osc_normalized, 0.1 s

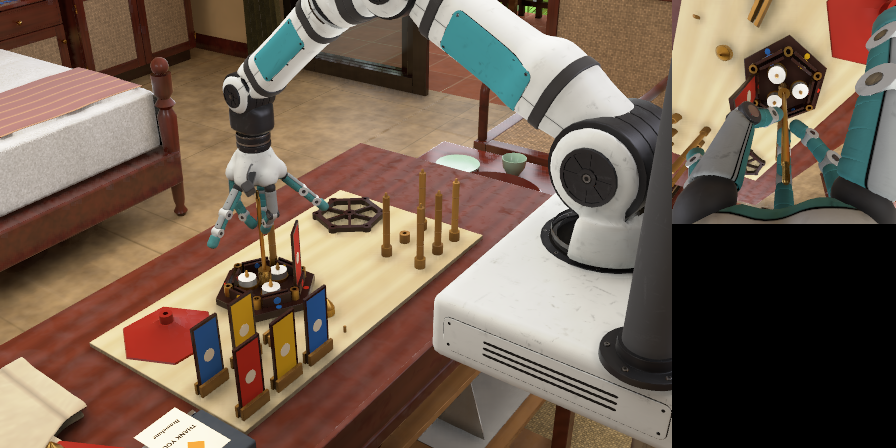R 690 -72 164, 1 0 -100, 95 -31 1, 15, tips 0 -15 146, 112 -36 130, 9 12 146, -10 13 147, -113 -37 129. Base. Camera -240 844 875, 56 -68 -49, -78 -62 -4

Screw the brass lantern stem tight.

[0.000, 0.000, 0.000, 0.002, -0.002, 0.315, 0.80, 0.000, 0.000, 0.000, 0.000, 0.000, 0.000, 0.000, 0.000, 0.000, 0.000, 0.000, 0.000, 0.000, 0.000, 0.000, 0.000, 0.000, 0.000]
